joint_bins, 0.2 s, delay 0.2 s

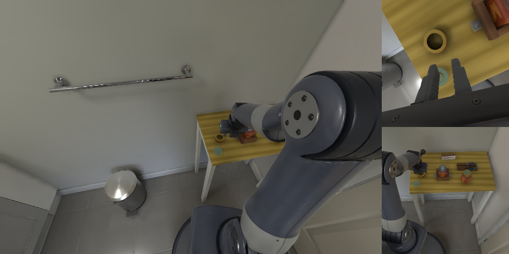R joints -7 21 106 1 34 -2, 479 52 118, 31 5 -95, 14 -99 0, 22. Torso joints 502. Base. Camera 18 166 675, 65 10 -75, 16 -99 0

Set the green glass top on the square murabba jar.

119 129 139 123 116 141 97 128 128 128 128
